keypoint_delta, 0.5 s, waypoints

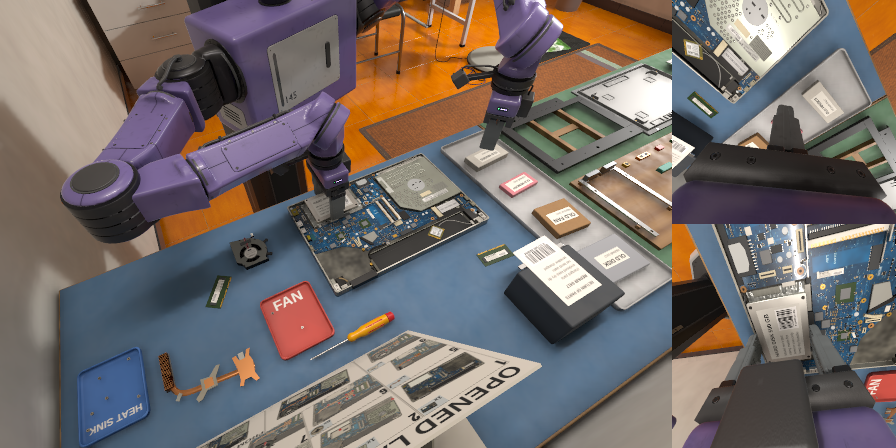R -41 558 507, -2 100 4, 46 5 -89, 70. L 293 468 575, 0 100 0, 40 0 92, 0. Base. Camera 1390, -3 78 62, 100 4 0

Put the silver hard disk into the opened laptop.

R500509500502500496498500504 L500500500 B500500500
